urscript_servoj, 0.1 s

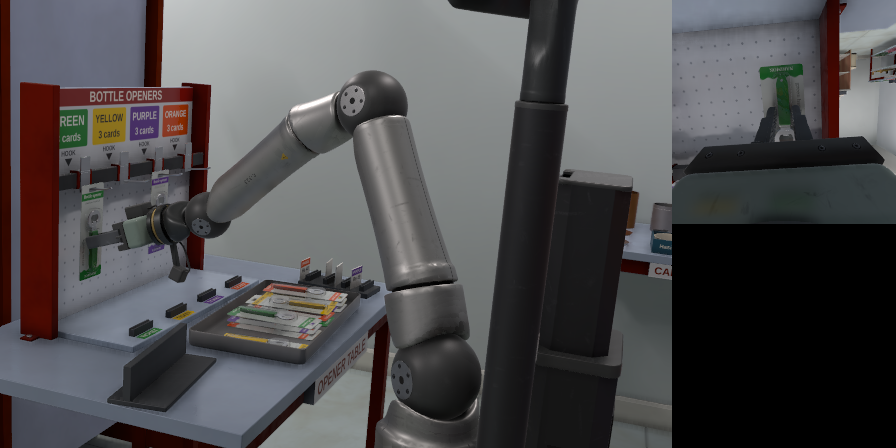R joints 41 24 23 109 137 24 24, 691 -182 944, 95 1 -32, -1 100 -1, 22. Torso joints 340. Base. Camera -153 1003 1279, 32 -93 -19, -94 -34 7
servoj([0.7194, 0.4239, 0.3984, 1.8952, 2.3917, 0.4249, 0.4165])
rq_move(203)
set_torso([0.340])
set_base([0.000, 0.000, 0.0000])

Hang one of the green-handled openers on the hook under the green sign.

servoj([0.7037, 0.4430, 0.3934, 1.8712, 2.4143, 0.4214, 0.3914])
rq_move(255)
